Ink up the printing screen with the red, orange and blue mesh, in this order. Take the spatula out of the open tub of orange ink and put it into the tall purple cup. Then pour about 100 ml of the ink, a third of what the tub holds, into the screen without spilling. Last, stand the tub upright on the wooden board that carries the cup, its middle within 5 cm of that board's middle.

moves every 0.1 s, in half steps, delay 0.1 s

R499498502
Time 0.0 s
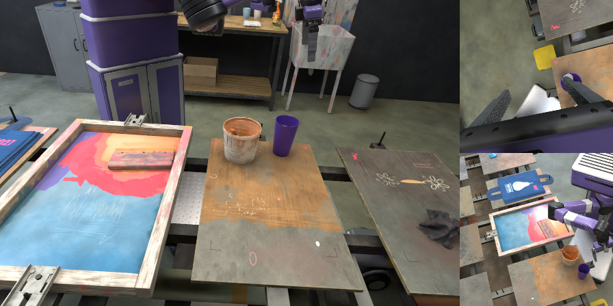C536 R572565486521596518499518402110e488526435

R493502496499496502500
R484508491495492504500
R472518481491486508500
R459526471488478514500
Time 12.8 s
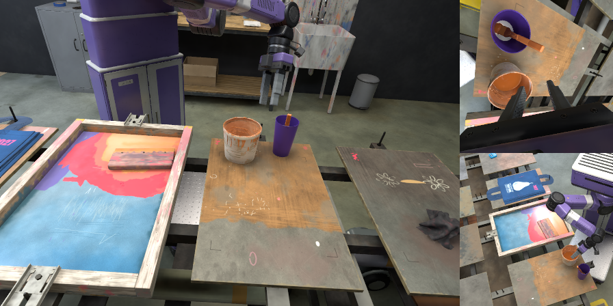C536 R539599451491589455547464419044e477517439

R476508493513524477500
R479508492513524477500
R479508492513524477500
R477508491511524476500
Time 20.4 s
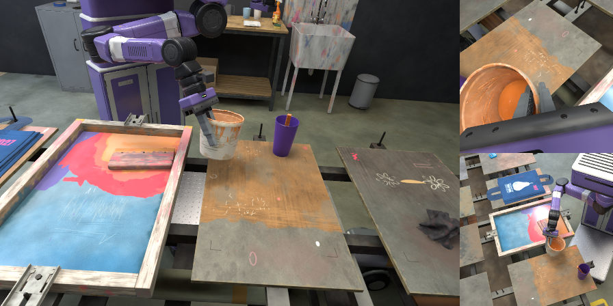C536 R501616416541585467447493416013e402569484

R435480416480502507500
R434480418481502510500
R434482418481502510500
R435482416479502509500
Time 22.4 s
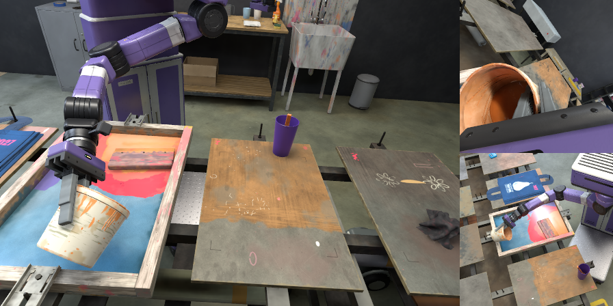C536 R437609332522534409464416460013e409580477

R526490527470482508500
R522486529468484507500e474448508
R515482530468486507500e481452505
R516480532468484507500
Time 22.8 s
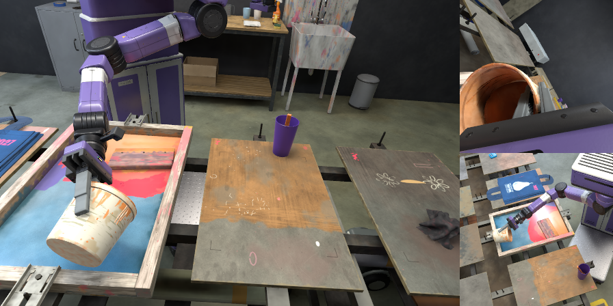C536 R442607337531513406473406478013e405578482

R517476535469484505500
R516474537469486505500
R515470539465488505500
R511466541463492504500
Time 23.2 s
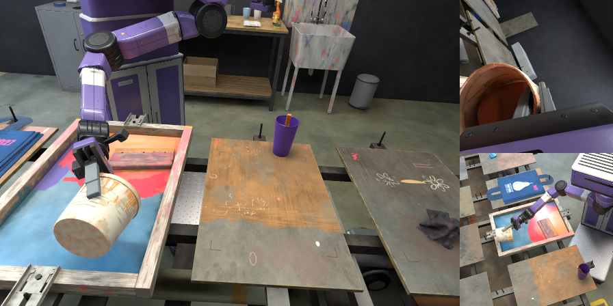C536 R445603345542493409479402498013e403574484

R508466542464496502500
R504462541466500503500
R503466539468500503500
R504472530474500501500
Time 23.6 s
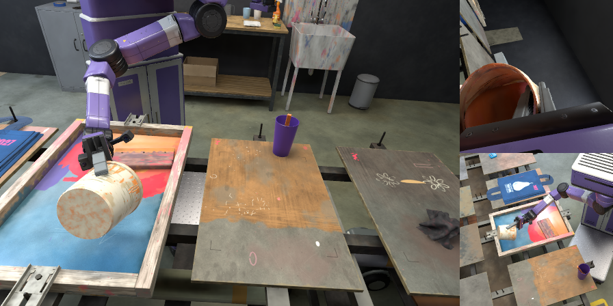C536 R446596353544471415481405523013e403582489

R502480520481500501500
R503488511
R502494504495500501500
hold
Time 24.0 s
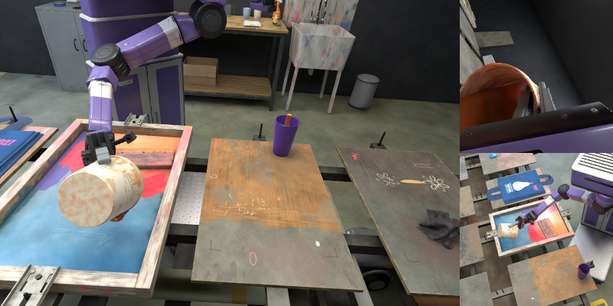C536 R447594357544463418481407532013e404586490

hold
hold
hold
R501494503
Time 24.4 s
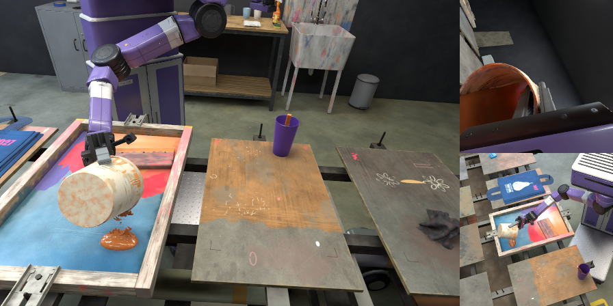C536 R447594357544462419482408533013e404586490

hold
hold
hold
R502496501496500500500
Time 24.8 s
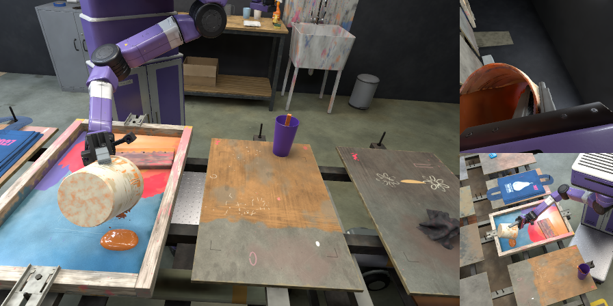C536 R447594357544462419482407533013e404586490

hold
hold
hold
hold
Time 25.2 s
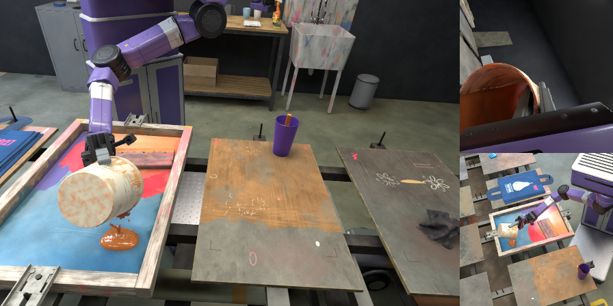C536 R447594357544461419482408534013e405587490

hold
hold
hold
hold
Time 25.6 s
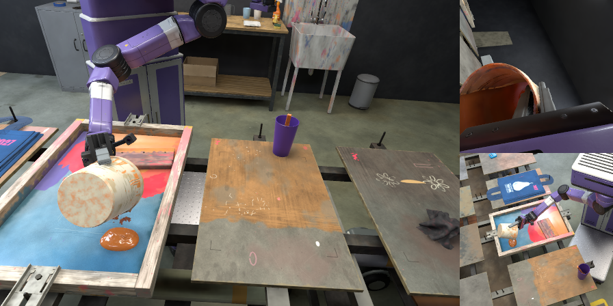C536 R447594357544461419482408534013e405587490

hold
hold
hold
hold
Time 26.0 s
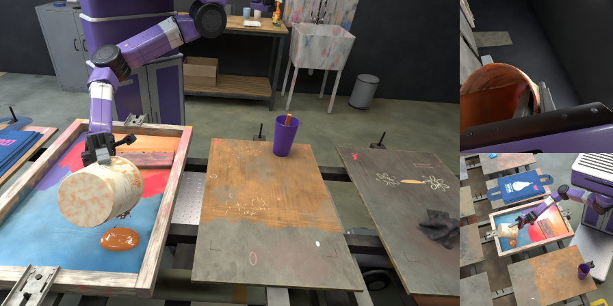C536 R447594357544461419482408534013e405587490

hold
hold
hold
hold
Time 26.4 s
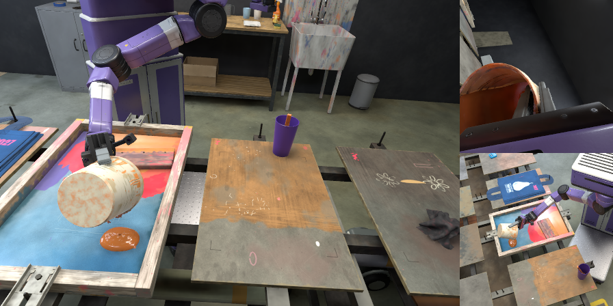C536 R447594357544461419482408534013e405587490

hold
hold
hold
hold
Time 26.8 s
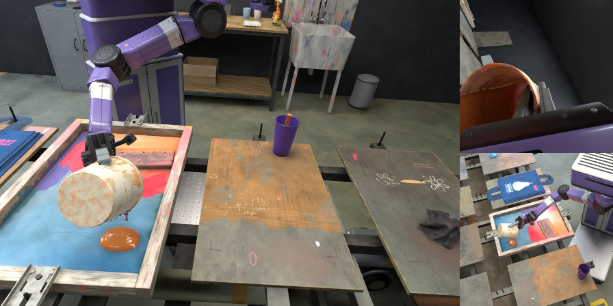C536 R447594357544461419482408534013e405587490

hold
hold
hold
hold
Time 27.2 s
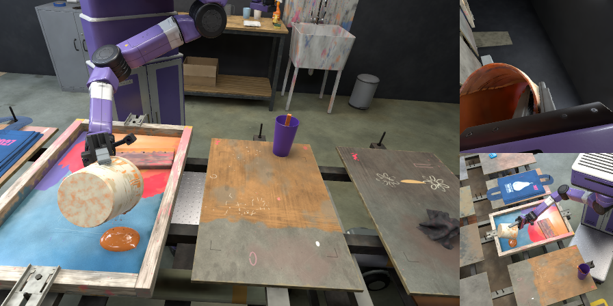C536 R447594357544461419482408534013e405587490

hold
hold
hold
hold
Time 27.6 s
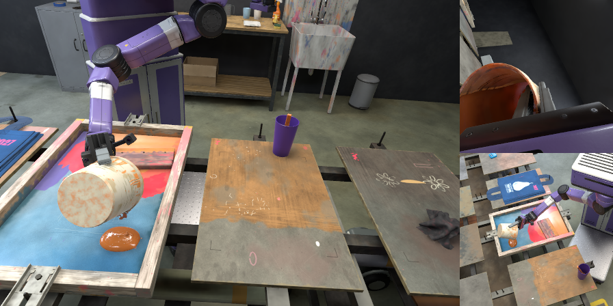C536 R447594357544461419482408534013e405587490

hold
hold
hold
hold
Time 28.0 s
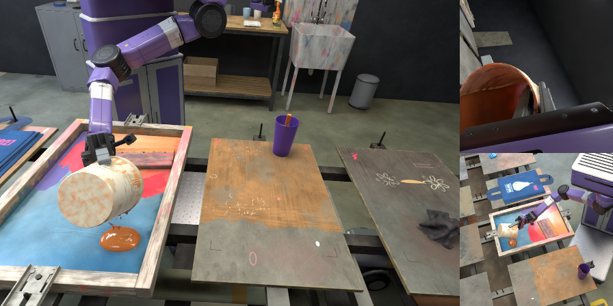C536 R447594357544461419482408534013e405587490

hold
hold
hold
hold
